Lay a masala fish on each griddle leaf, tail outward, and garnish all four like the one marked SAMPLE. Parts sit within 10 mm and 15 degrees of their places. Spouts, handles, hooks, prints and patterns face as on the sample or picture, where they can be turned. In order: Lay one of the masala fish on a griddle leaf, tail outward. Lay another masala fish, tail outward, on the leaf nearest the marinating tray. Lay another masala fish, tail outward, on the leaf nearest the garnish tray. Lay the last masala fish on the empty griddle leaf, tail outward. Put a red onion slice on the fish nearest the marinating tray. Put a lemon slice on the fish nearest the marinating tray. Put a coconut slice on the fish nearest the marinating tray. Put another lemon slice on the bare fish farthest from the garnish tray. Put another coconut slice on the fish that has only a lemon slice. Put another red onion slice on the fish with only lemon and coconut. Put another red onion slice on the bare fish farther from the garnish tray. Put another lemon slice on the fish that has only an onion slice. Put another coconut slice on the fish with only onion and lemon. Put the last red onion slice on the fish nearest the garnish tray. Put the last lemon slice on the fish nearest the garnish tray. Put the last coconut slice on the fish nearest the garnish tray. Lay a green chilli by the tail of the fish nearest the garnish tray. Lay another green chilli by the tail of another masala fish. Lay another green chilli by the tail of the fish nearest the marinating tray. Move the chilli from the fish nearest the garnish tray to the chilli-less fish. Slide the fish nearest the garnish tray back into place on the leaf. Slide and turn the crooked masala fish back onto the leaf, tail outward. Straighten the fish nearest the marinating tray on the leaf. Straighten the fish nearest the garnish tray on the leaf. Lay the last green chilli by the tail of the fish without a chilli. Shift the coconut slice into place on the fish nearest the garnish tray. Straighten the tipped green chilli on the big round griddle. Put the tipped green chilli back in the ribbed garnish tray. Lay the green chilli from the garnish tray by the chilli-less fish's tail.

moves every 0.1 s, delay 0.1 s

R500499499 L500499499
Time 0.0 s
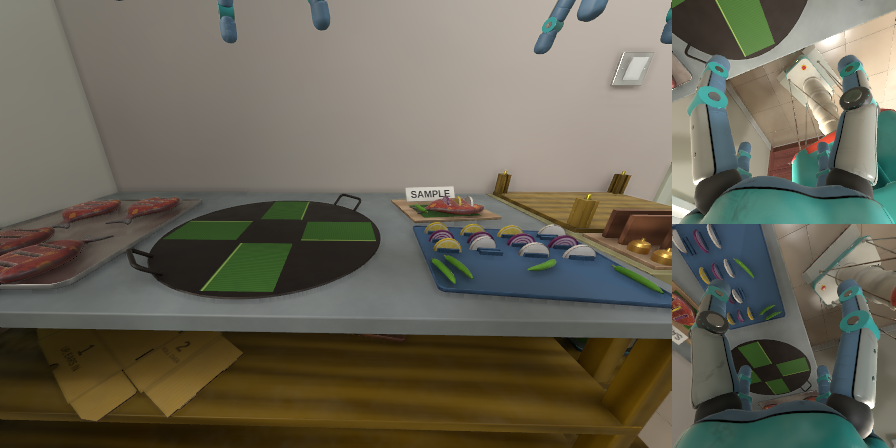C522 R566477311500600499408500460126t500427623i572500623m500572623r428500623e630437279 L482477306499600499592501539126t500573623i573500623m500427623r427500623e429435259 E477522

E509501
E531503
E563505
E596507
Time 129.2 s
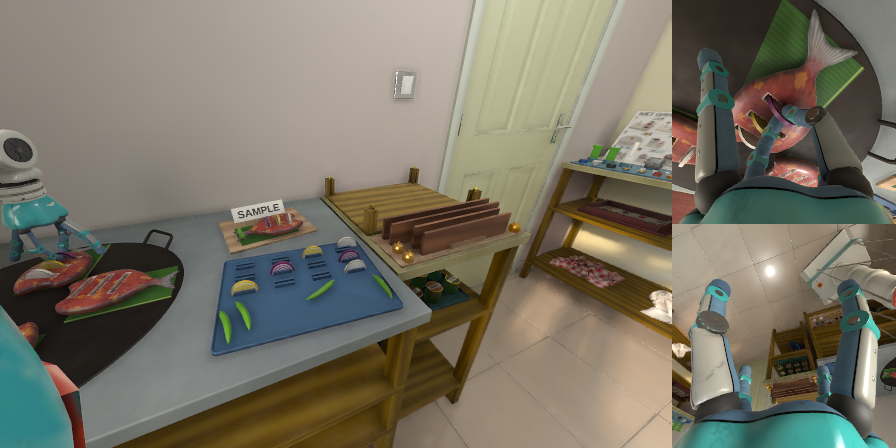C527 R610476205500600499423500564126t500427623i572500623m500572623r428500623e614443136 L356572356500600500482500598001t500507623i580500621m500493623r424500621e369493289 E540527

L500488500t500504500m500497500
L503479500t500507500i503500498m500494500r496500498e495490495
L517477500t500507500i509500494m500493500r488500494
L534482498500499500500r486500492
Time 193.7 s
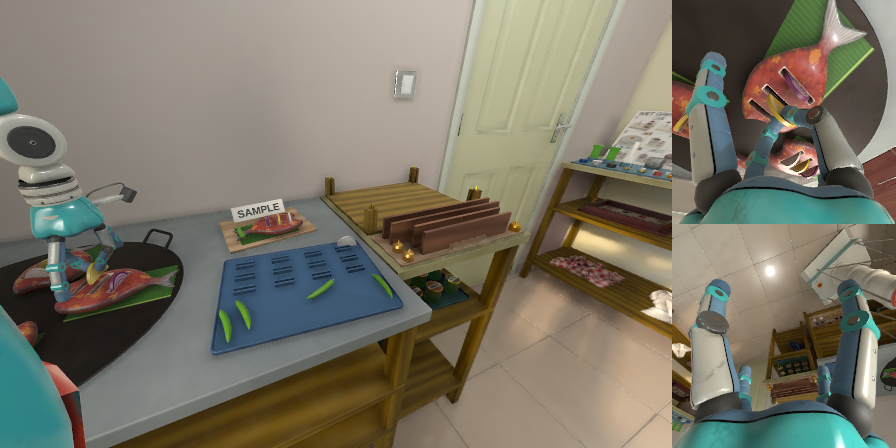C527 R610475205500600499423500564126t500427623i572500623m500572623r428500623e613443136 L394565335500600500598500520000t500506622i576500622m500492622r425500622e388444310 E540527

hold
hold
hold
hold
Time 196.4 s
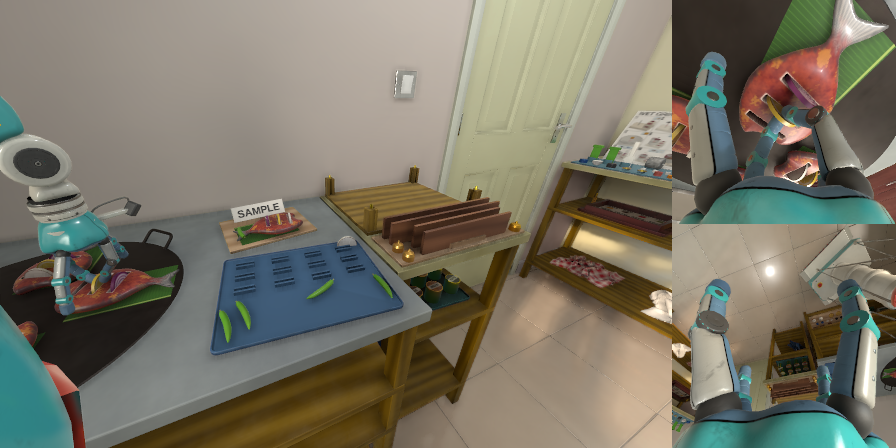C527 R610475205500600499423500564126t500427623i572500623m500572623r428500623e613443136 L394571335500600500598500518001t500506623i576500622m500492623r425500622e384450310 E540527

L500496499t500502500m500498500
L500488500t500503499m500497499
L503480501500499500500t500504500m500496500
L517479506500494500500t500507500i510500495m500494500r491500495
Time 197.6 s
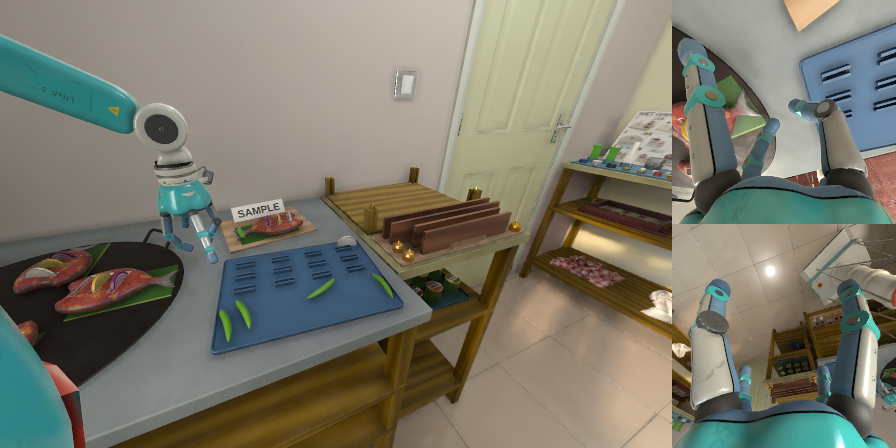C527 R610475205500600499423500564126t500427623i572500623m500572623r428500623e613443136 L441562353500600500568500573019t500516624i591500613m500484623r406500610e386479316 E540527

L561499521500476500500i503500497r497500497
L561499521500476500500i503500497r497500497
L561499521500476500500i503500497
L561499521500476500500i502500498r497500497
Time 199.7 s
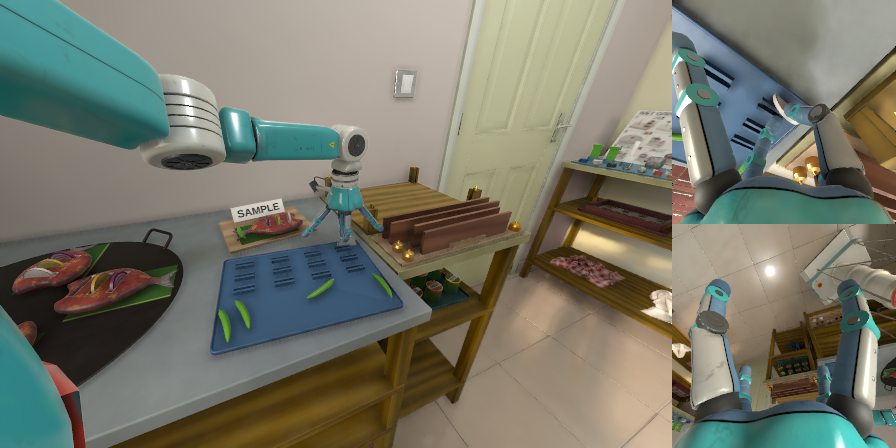C527 R610475205500600499423500564126t500427623i572500623m500572623r428500623e613443136 L507573377500600500483500599006t500509623i595500610m500489623r407500612e452506331 E540527

Lt500495500m500505500
Lt500499500m500502499
L499498500t500497497i501500499m500507495r497500498
L499491500t500494495i498500502m500513492r499500500
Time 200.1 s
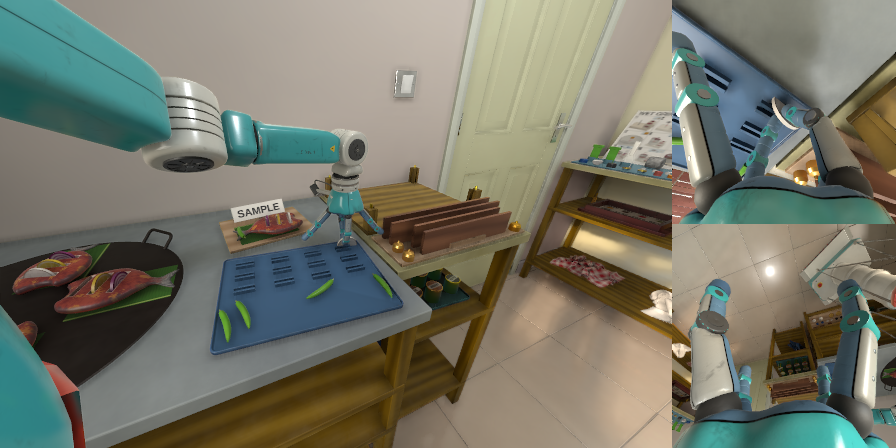C527 R610475205500600499423500564126t500427623i572500623m500572623r428500623e613443136 L507574376500600500483500599002t500507624i595500610m500491623r407500612e453507331 E540527

L498481499t500491494i495500504m500514492r503500502
L492473497500503499500i493500505m500512493r506500505
L482471493500506499500i494500505r506500505
L465479488500512500500i494500504r504500503
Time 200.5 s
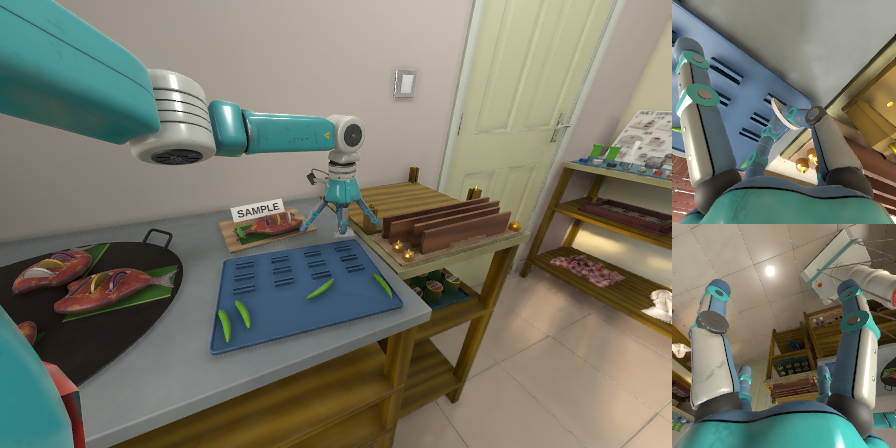C527 R610475205500600499423500564126t500427623i572500623m500572623r428500623e613443136 L505566376500600500486500599000t500506623i589500614m500493622r412500615e448505332 E540527

L450490483500518500500i494500504e441499496
L441496480500521500500e436498491
L438498478500523500500i495500503
L438499478500523500500
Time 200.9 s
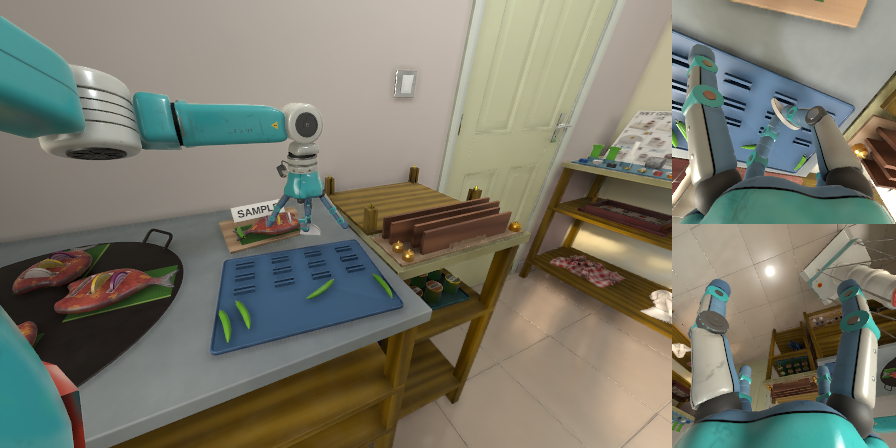C527 R610475205500600499423500564126t500427623i572500623m500572623r428500623e613443136 L483562368500600501514499599000t500506623i583500618m500493622r414500617e424503331 E540527

L439498479500523500500
L438498478499523501500
L438499478499522501500i498500501m500511494r501500500
L439499479500522500500
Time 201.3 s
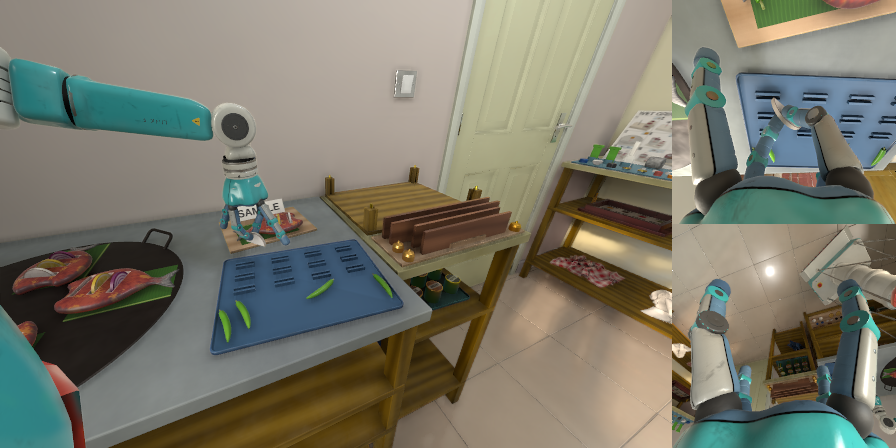C527 R610475205500600499423500564126t500427623i572500623m500572623r428500623e613443136 L451562357500600500551500586000t500506623i581500620m500493622r415500618e392488320 E540527

L439499479500523500500
L438499479500523500500i498500501r504500502
L438499479500523500500r506500503
L439499478499523501500
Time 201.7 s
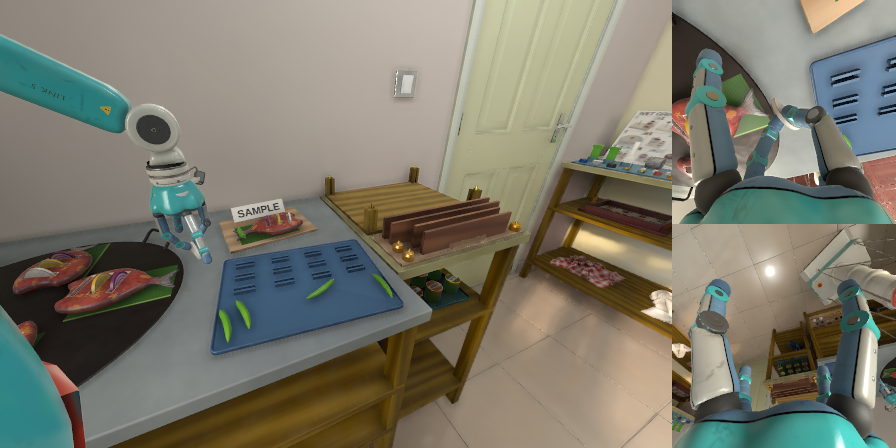C527 R610475205500600499423500564126t500427623i572500623m500572623r428500623e613443136 L428562349501600500574499567000t500506623i579500621m500493623r417500618e382470313 E540527

L439500478499523501500r505500502
L441500480500522500500r504500502
L444499483500521500500
L452500486500518500500
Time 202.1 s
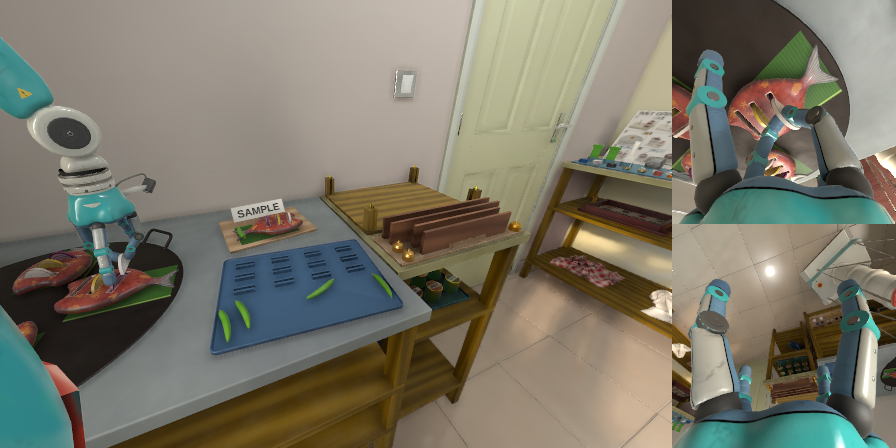C527 R610475205500600499423500564126t500427623i572500623m500572623r428500623e613443136 L401563340500600499592500539000t500506623i578500621m500493623r423500621e389444311 E540527

L462503488500515500500
L475507491500511500500
L487509494500507500500
L494506497
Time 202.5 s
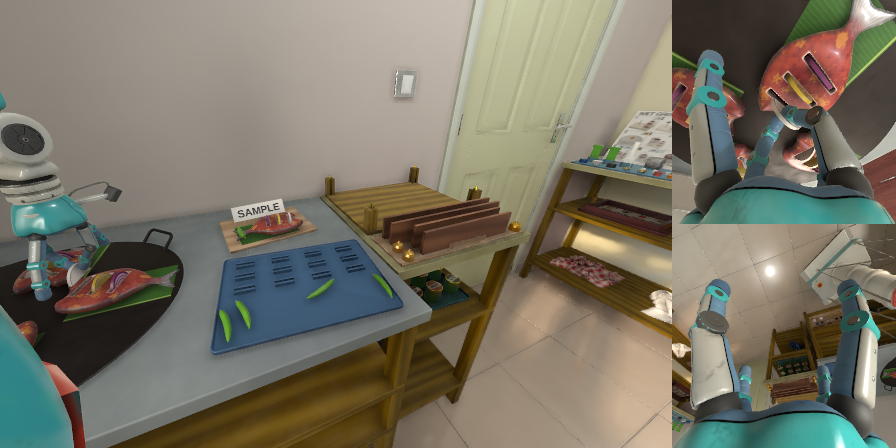C527 R610475205500600499423500564126t500427623i572500623m500572623r428500623e613443136 L387565335500600500598500520000t500506623i578500621m500493623r424500622e388443309 E540527

hold
hold
hold
L501500501500501500500
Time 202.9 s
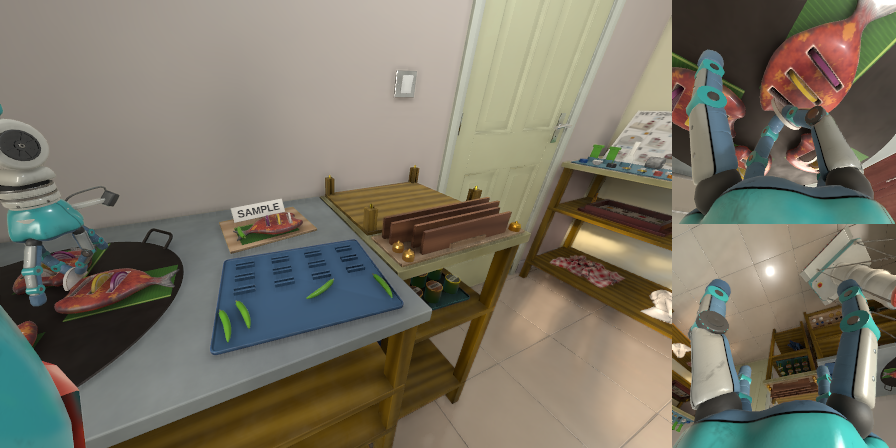C527 R610475205500600499423500564126t500427623i572500623m500572623r428500623e613443136 L386566335500600500598500519000t500506623i578500621m500493623r425500622e387444309 E540527

L501501502
L501502502500501500500
L501504501
L500505500
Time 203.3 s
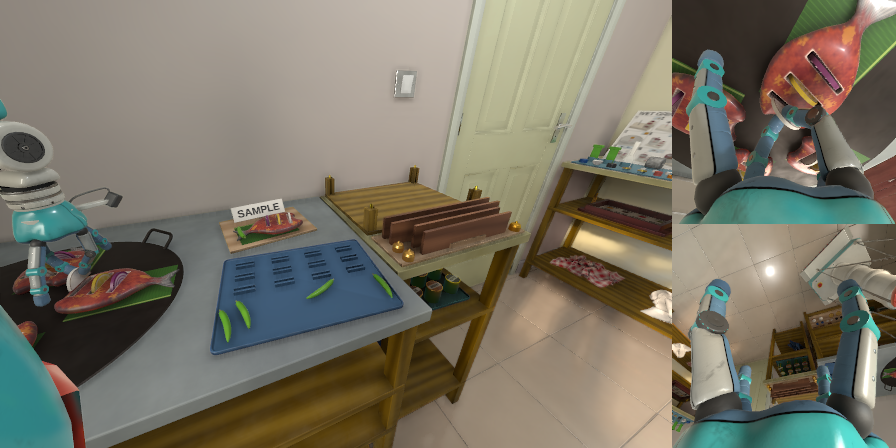C527 R610475205500600499423500564126t500427623i572500623m500572623r428500623e613443136 L386567335500600500599500517000t500506623i578500621m500493623r425500622e386445309 E540527

L499504500
L500504500
L500505500
L500505500
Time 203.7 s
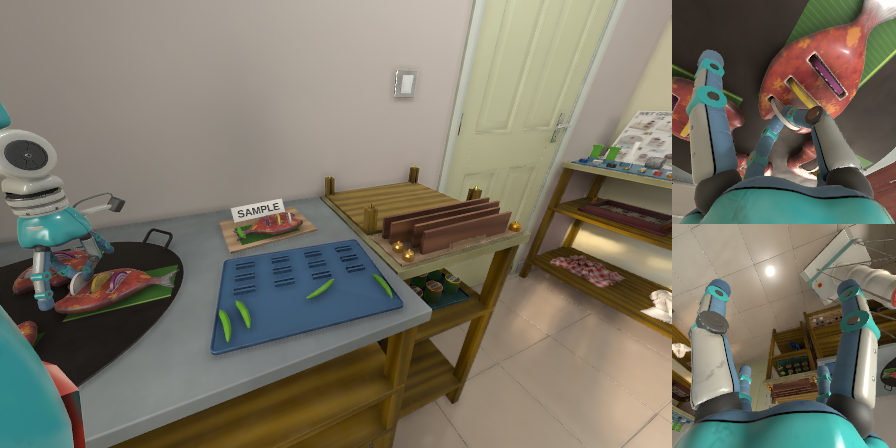C527 R610475205500600499423500564126t500427623i572500623m500572623r428500623e613443136 L386570336500600500598500517000t500506623i578500621m500493623r425500622e385448309 E540527

L500503500
hold
hold
Lt500493496m500509495
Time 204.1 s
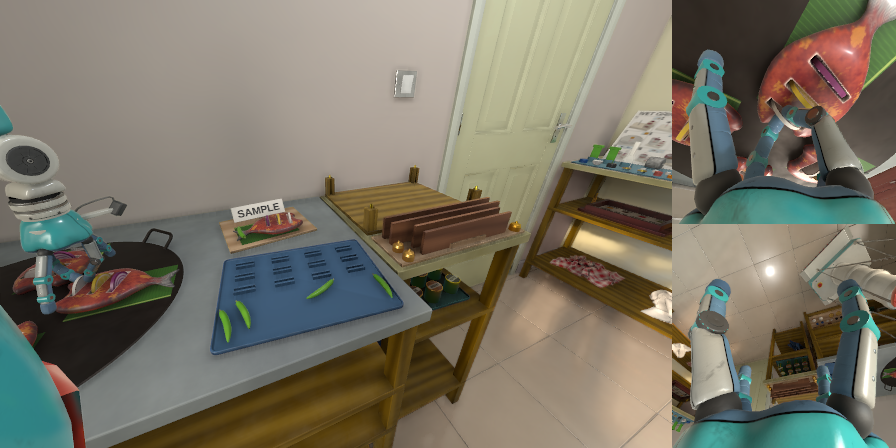C527 R610475205500600499423500564126t500427623i572500623m500572623r428500623e613443136 L386571336500600500598500517000t500506623i578500621m500493623r425500622e384450309 E540527

L500498500t500497498m500503498
L500497500t500501500m500499500
L500496500t500502500m500498500
L500488499t500503500m500497500
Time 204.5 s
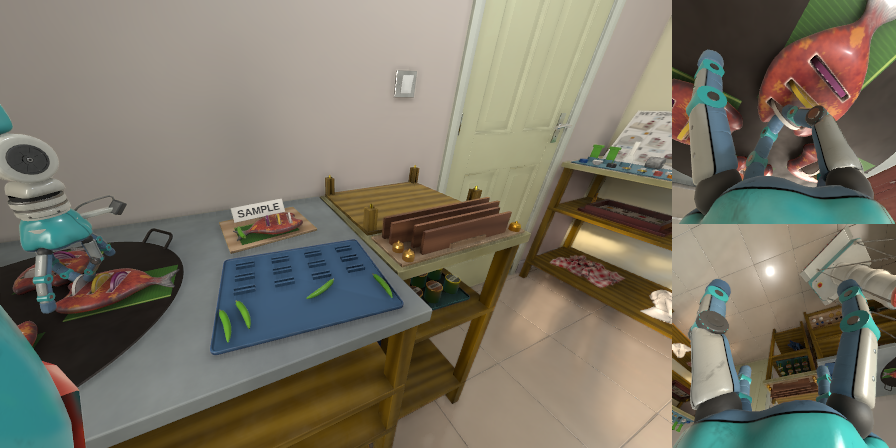C527 R610475205500600499423500564126t500427623i572500623m500572623r428500623e613443136 L386571336500600500598500517003t500507623i578500621m500491623r425500622e384450309 E540527

L503480500t500504500m500496500
L517478502500499500500t500507500i508500495m500493500r491500495
L534482505500496500500t500507500i511500493m500495500r487500493
L548490507500493500500i511500493r486500492
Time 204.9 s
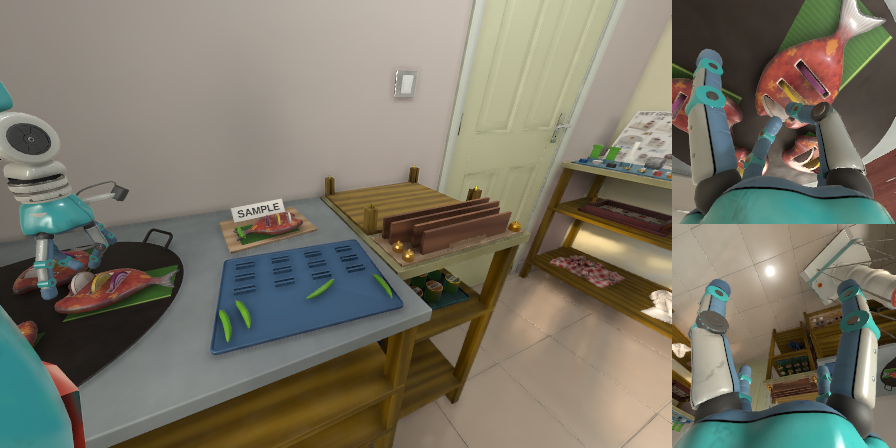C527 R610475205500600499423500564126t500427623i572500623m500572623r428500623e613443136 L394563337500600500598500520015t500514623i583500618m500486623r418500619e390442310 E540527

L558497508500492499500i511500492r488500492
L561500508500492499500i509500493r492500494
L560499507500491500500r494500495
L558498504500491500500r496500496e472567495
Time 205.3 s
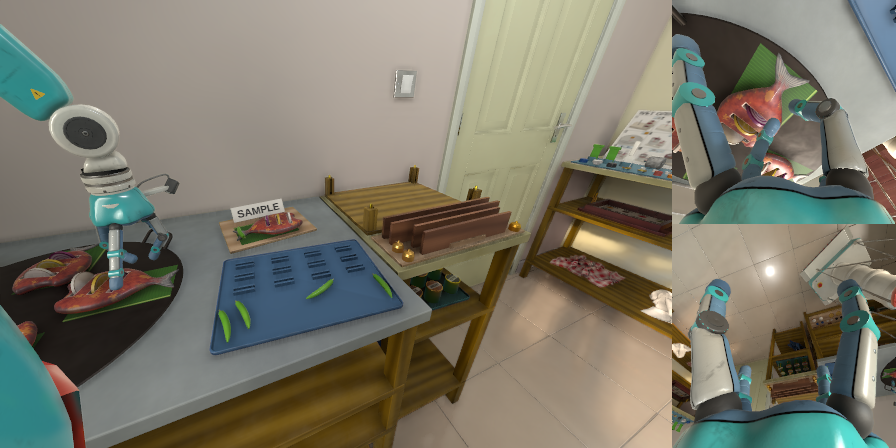C527 R610475205500600499423500564126t500427623i572500623m500572623r428500623e613443136 L420562340500600499595500531018t500516623i594500610m500484623r406500611e384453310 E540527

L559498500501491500500
L560498491501492500500i501500499r497500498
L558499481500492500500r498500498
L551500470500492500500r497500497
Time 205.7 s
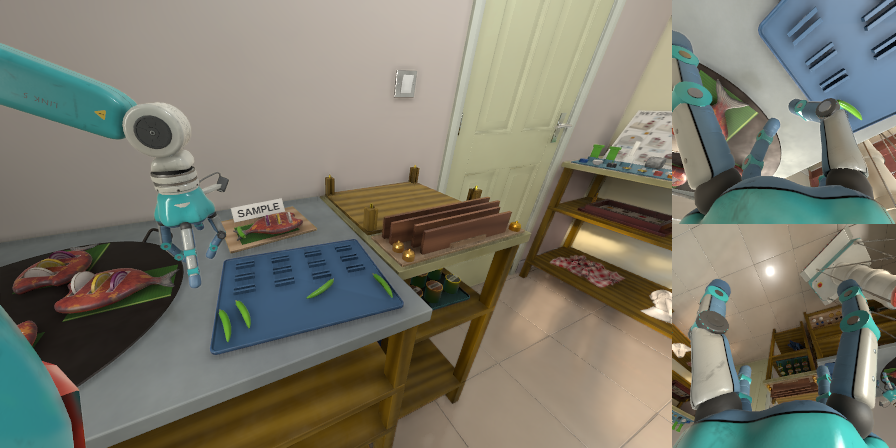C527 R610475205500600499423500564126t500427623i572500623m500572623r428500623e613443136 L447562336500600500590500543018t500516623i596500609m500484623r405500610e383481313 E540527

L545501463500492500500
L536508466500493500500
L526515474500494500500
L513516485499496500500
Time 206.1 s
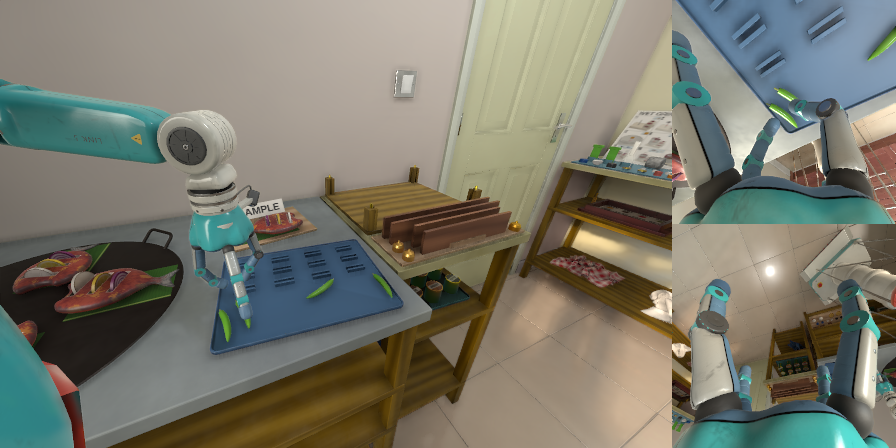C527 R610475205500600499423500564126t500427623i572500623m500572623r428500623e613443136 L463565323500600501585500552018t500516623i596500609m500484623r404500608e392500316 E540527

L503513495499497500500
L499508499
hold
hold
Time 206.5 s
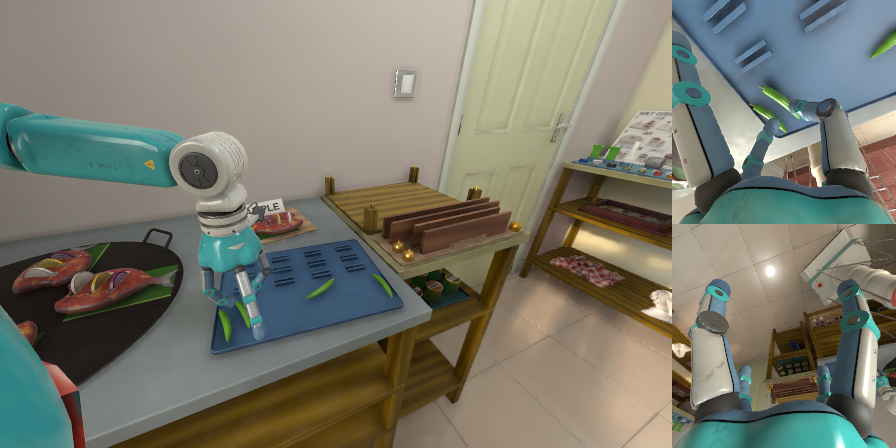C527 R610475205500600499423500564126t500427623i572500623m500572623r428500623e613443136 L464569321500600500584500554018t500516623i596500609m500484623r404500608e393503315 E540527

hold
L499506500500499500500
L498513500500498499500
L498516500
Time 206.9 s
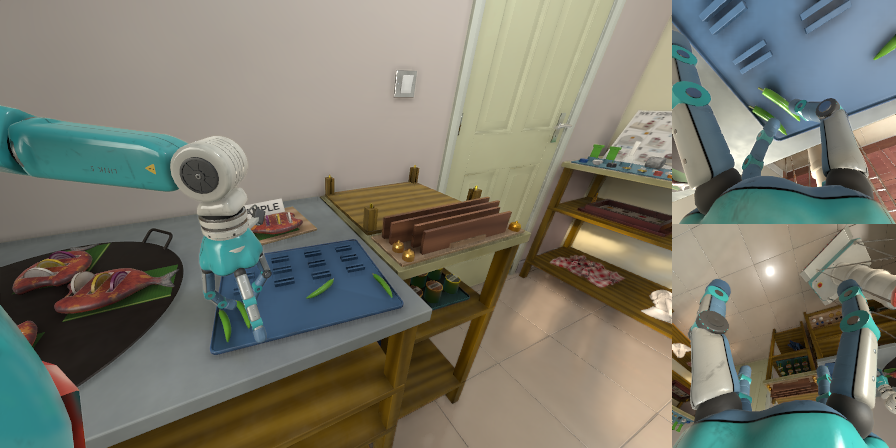C527 R610475205500600499423500564126t500427623i572500623m500572623r428500623e613443136 L464572321500600500583500555018t500516623i596500609m500484623r404500608e393504315 E540527

L499514500
L500508500
hold
hold
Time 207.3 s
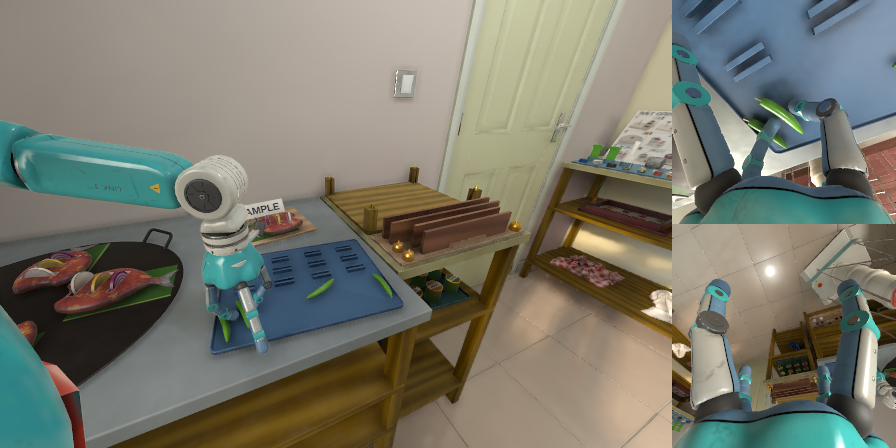C527 R610475205500600499423500564126t500427623i572500623m500572623r428500623e613443136 L464577321501600500583500556018t500516623i596500609m500484623r404500608e393507313 E540527

hold
L500499499t500496500m500504500
L500500499
Lt500496500m500504500
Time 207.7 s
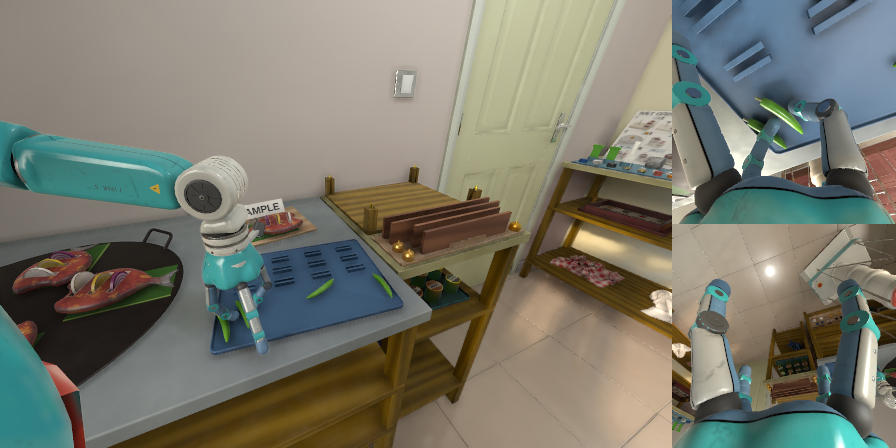C527 R610475205500600499423500564126t500427623i572500623m500572623r428500623e613443136 L464577321501600500583500556016t500515623i596500609m500486623r404500608e393507313 E540527

L500498500t500496500m500504500
L500491500t500496500m500504500
L498482501t500496500m500504500
L489476505501501501500t500499499m500503498
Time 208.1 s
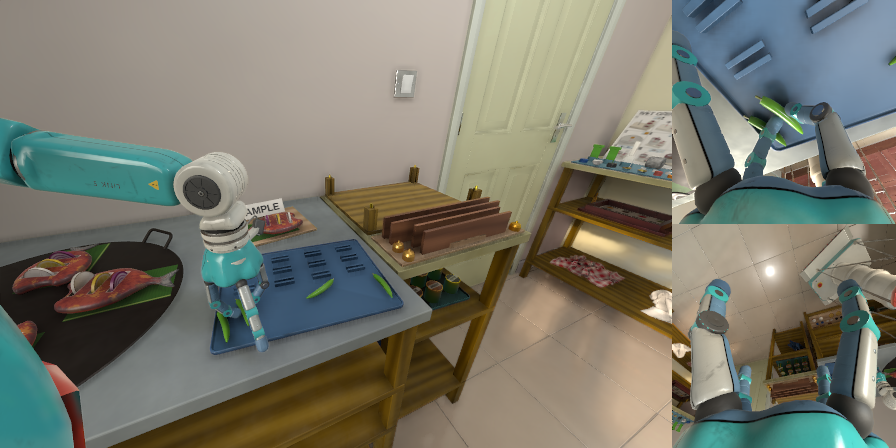C527 R610475205500600499423500564126t500427623i572500623m500572623r428500623e613443136 L464574321501600500583500556009t500511623i596500609m500489623r404500608e393506314 E540527

L479475510500502501500t500496497i498500502m500508495r503500502
L465483517500504500500t500493495i495500504m500513492r505500504
L453493523500506500500t500491495r505500504
L448497525500506500500i495500504r505500504
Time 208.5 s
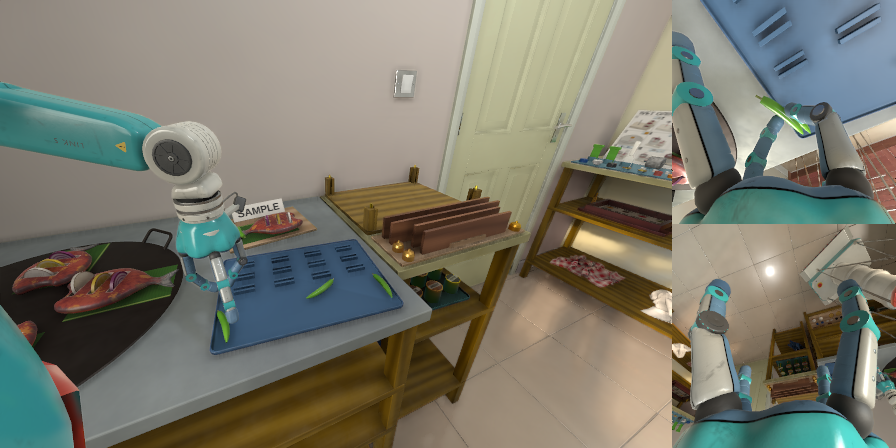C527 R610475205500600499423500564126t500427623i572500623m500572623r428500623e613443136 L452567327500600500586500552006t500510622i593500611m500491622r407500611e386493314 E540527

L448498525500506500500i495500504r505500504
L448499526500506500500i495500504m500511494r505500504
L450500525500506500500i494500504r506500504
L458505521500506500500i494500504r506500504
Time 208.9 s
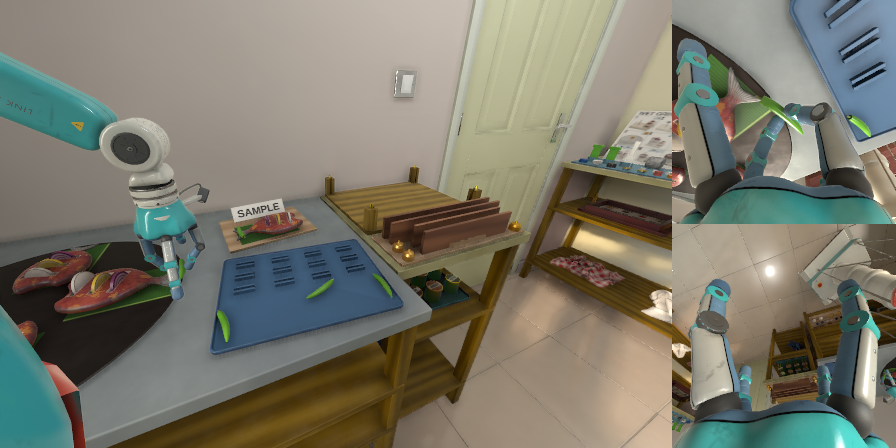C527 R610475205500600499423500564126t500427623i572500623m500572623r428500623e613443136 L426567340500600500590500543006t500510622i587500616m500491622r413500615e379467309 E540527

L468510516501505500500i494500504r506500503
L482513509500503500500i494500503r506500503
L494513502500502500500i495500503r506500503
L499507499
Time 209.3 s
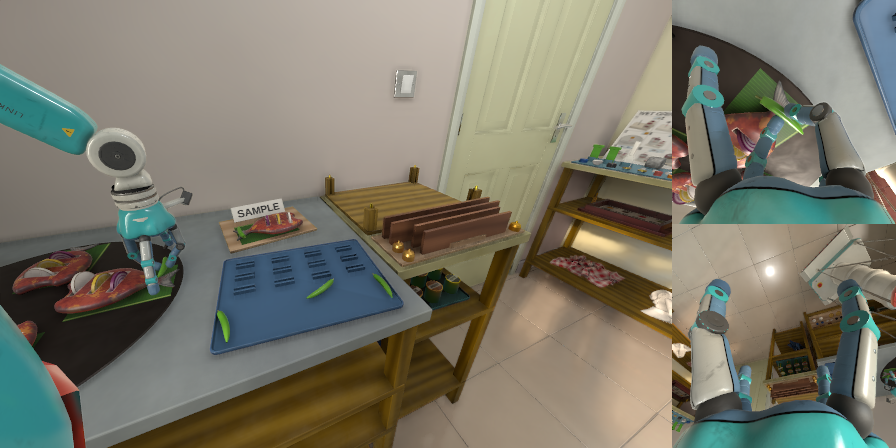C527 R610475205500600499423500564126t500427623i572500623m500572623r428500623e613443136 L417572345500600500592500539006t500510622i581500619m500491622r419500619e379468308 E540527

Li496500502r504500502
L500499500
hold
hold
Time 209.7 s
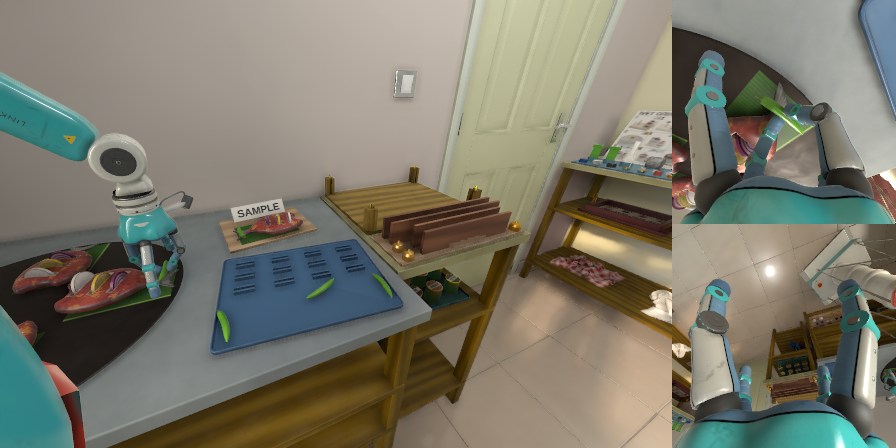C527 R610475205500600499423500564126t500427623i572500623m500572623r428500623e613443136 L417573345500600500593500538006t500510622i577500621m500491622r423500621e378470308 E540527

L500501499
L500503499500499500500
L499504499
L499504500
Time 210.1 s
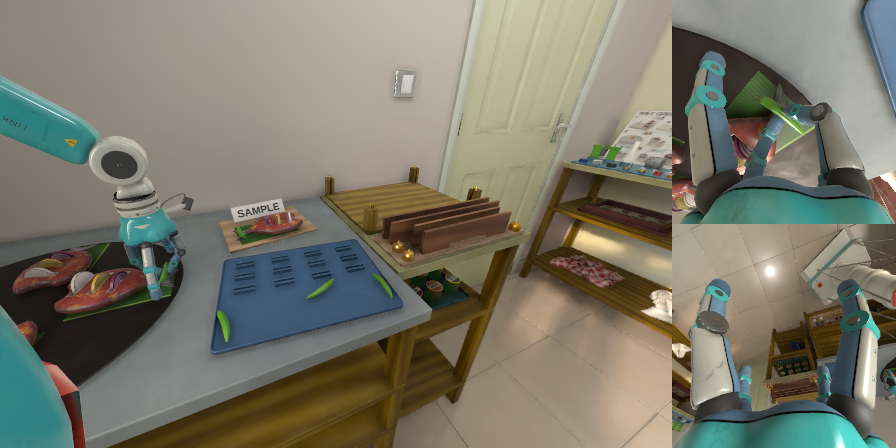C527 R610475205500600499423500564126t500427623i572500623m500572623r428500623e613443136 L417574345500600500592500539006t500510622i577500622m500491622r424500621e378471308 E540527

L500504500
L500502499
hold
hold
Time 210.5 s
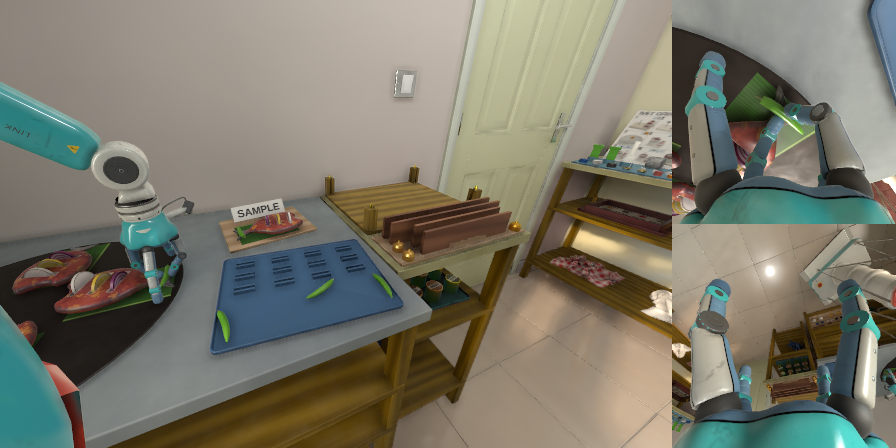C527 R610475205500600499423500564126t500427623i572500623m500572623r428500623e613443136 L417576344500600500592500539006t500510622i577500622m500491622r424500621e378473308 E540527

L500499500
Lt500494497i499500500m500509496r501500501
Lt500498499m500503499
L499498500t500501500i501500500m500499500r500500499
L499497500t500502500i501500500m500498500r500500499
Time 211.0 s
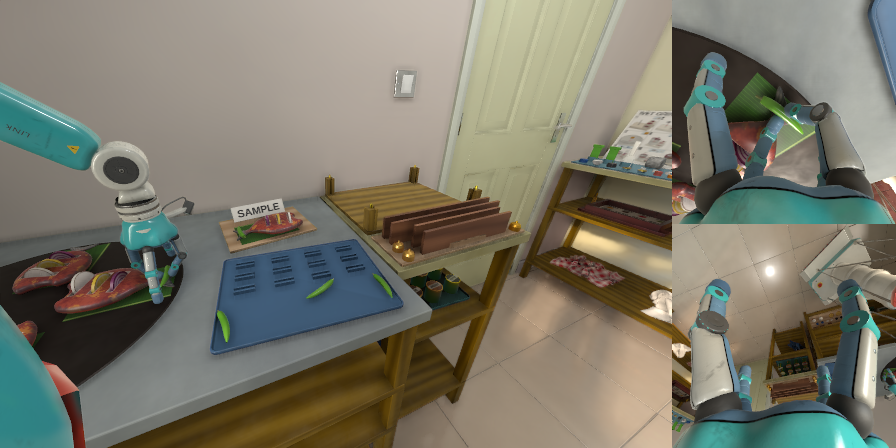C527 R610475205500600499423500564126t500427623i572500623m500572623r428500623e613443136 L417576344500600500592500539007t500511623i576500622m500490623r424500622e378473308 E540527

L500496500t500503500m500497500
L500489500t500504500m500496500r499500500
L501480499500499500500t500505500i509500495m500494500r493500497
L511475498500492500500t500505500i514500491r487500493
